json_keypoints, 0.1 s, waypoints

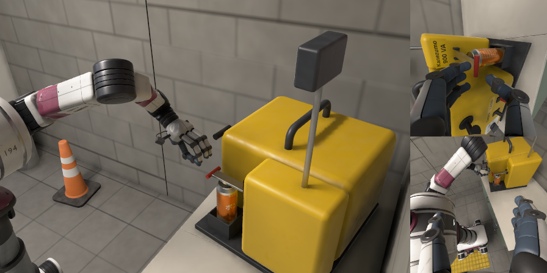R 305 -69 617, 8 80 -59, 98 -18 -12, 126, tips 0 -75 145, 23 74 147, 0 74 147, -23 74 147. L 463 490 254, 80 -14 -59, -58 11 -81, 36, tips 0 22 144, 23 -22 146, 0 -31 147, -23 -22 145. Camera 990 -307 951, -45 71 -54, 85 52 -3
{"right": {"points": [295.7, -165.0, 687.6, 233.8, -55.5, 625.0, 376.5, -82.0, 608.1], "thumb": [0.0, -75.3, 145.1], "index": [23.0, 73.6, 146.7], "middle": [0.0, 73.6, 146.7], "ring": [-23.0, 73.6, 146.7]}, "left": {"points": [367.2, 507.2, 324.1, 446.7, 493.2, 231.0, 478.9, 487.2, 276.0], "thumb": [0.0, 22.0, 143.8], "index": [23.0, -22.5, 145.7], "middle": [0.0, -31.3, 146.8], "ring": [-23.0, -22.5, 145.4]}}

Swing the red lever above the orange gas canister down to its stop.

{"right": {"points": [296.7, -165.1, 687.3, 234.9, -55.6, 624.7, 377.5, -82.2, 607.8]}, "left": {"points": [341.8, 513.8, 355.3, 388.9, 505.1, 229.7, 469.2, 490.4, 319.4], "thumb": [0.0, 60.3, 144.9], "index": [23.0, -58.2, 146.8], "middle": [0.0, -63.8, 147.0], "ring": [-23.0, -59.2, 146.6]}}
